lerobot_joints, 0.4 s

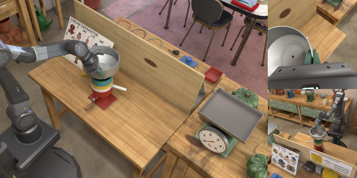R joints 15 7 98 -23 50 -135, 453 -238 346, 33 -40 -85, -76 -65 1, 6. Torso joints 423. Base. Camera -333 -876 1423, 56 31 -76, 55 -84 6
{"j1.pos": 15.2, "j2.pos": 7.3, "j3.pos": 98.2, "j4.pos": -23.0, "j5.pos": 50.3, "j6.pos": -134.5, "grip.pos": 5, "t1.pos": 423.3, "forward.pos": 0.0, "left.pos": 0.0, "turn_left.pos": 0.0}

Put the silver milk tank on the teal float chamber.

{"j1.pos": 15.4, "j2.pos": 7.2, "j3.pos": 98.3, "j4.pos": -22.5, "j5.pos": 49.5, "j6.pos": -134.6, "grip.pos": 0, "t1.pos": 423.4, "forward.pos": 0.0, "left.pos": 0.0, "turn_left.pos": 0.0}
